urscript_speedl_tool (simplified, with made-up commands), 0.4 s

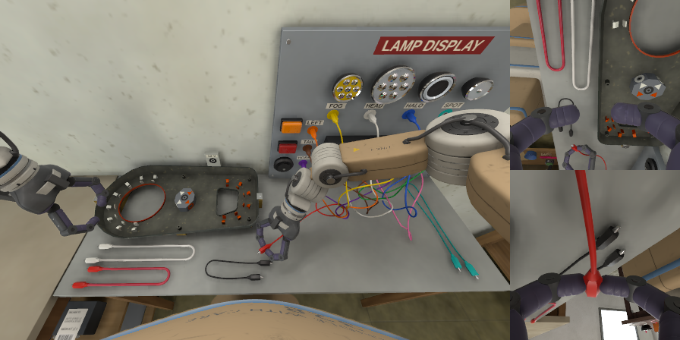R 27 562 168, -43 82 -38, 54 -11 -83, 9, tips 0 -15 129, 0 11 130. L -347 401 203, 29 96 4, -13 0 99, 26, tips 0 22 130, 0 -21 131. Base. Head 0 50. Camera 1472, 0 77 64, 100 0 0

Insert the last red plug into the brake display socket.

right: speedl(in_tool([0.031, 0.029, -0.081, 0.57, 0.16, 1.15]), a=5)
right: rq_move(255)
right: set_thumb([0.000, 0.013, -0.011])
right: set_index([0.000, -0.016, -0.018])
left: speedl(in_tool([0.000, 0.000, 0.000, 0.00, 0.00, 0.00]), a=5)
left: rq_move(202)
left: set_thumb([0.000, 0.000, 0.000])
left: set_index([0.000, 0.000, 0.000])
set_base([0.000, 0.000, 0.000])
set_head([0.00, 0.00])
